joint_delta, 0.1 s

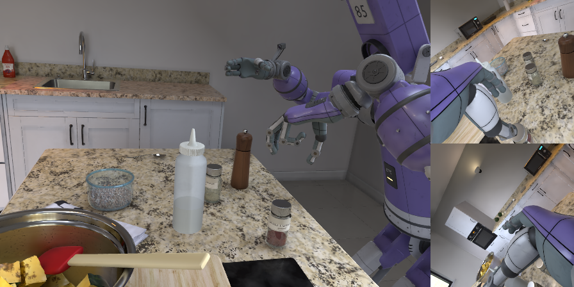R joints 24 74 27 133 -87 28 -89, 449 -194 1266, 24 97 0, 97 -24 1, 96, tips 15 -12 123, 21 106 124, 4 106 125, -13 107 122. L joints 80 63 -19 133 82 -88 34, 424 187 1127, 8 -16 -98, -89 43 -14, 62, tips 15 -9 124, 24 -85 125, 6 -86 125, -10 -40 67. Torso joints 423. Camera 697 848 1353, -15 -94 -30, -99 13 8

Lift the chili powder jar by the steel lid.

L471497458471482497395501t500500500i500500500m500501500r500500500
